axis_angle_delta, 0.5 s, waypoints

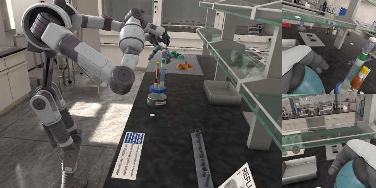R 674 -11 1248, 40 45 -80, 80 -60 6, 35, tips 21 20 154, 22 95 155, 8 55 88. L 701 209 1085, -40 -65 -65, -85 53 -1, 119, tips 21 14 152, 30 -130 154, 6 -130 154. Base. Camera 364 -1474 1512, 11 92 -39, 99 -11 3

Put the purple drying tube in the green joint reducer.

right position: -3.2 -3.5 6.4; rotation: -0.31 0.95 0.02 0.6; gripper: 6.1; thumb: 0.0 -1.8 -0.1; index: 0.0 1.8 -0.1; middle: 0.0 -0.1 0.5
left position: 0.0 0.0 0.1; rotation: 0.21 -0.98 0.08 0.1; thumb: 0.0 0.0 0.0; index: 0.0 0.0 0.0; middle: 0.0 0.0 0.0
